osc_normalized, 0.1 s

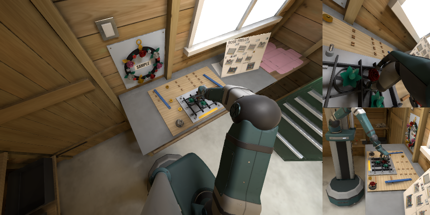R 446 514 863, 3 0 -100, 59 81 2, 28, tips 15 17 124, 15 76 125, 6 45 63. Base. Head 63 63. Camera -31 230 1585, 21 41 -89, 89 -45 0

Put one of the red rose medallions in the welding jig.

[0.000, 0.001, 0.017, 0.000, 0.000, 0.000, 0.42, 0.000, 0.000, 0.000, 0.000, 0.000, 0.000, 0.000, -0.006, 0.013, 0.000, 0.000, 0.000, 0.000, 0.000]
